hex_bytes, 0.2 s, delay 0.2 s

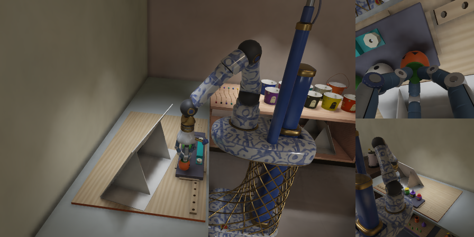R 72 689 920, 0 100 0, -86 0 -52, 9, tips 0 -12 146, 11 6 146, -11 6 146. Base. Camera 787, 3 47 88, 100 -6 0

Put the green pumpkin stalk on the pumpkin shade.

8007FF7FA800800800ECD8007C581483C8228167C3822817800800800
